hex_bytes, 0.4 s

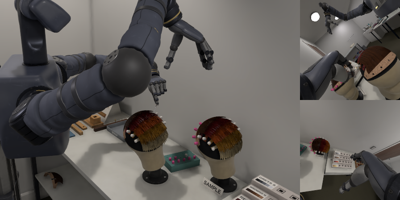R 115 230 896, 0 100 0, 98 0 21, 96, tips 15 -12 123, 21 106 124, 4 106 125, -13 107 122, -28 104 102. L 47 509 1308, 22 82 -53, -5 56 83, 0, tips 15 -36 124, 16 -57 126, 6 -45 63, -10 -42 56, -22 -42 51. Base. Camera 849, 1 36 93, 100 -3 0

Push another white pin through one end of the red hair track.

8008008008008008000008008008008008008008008008008008008008008008008347E28198468337C9FFF800800800800800800800800800800800800800800800800800800
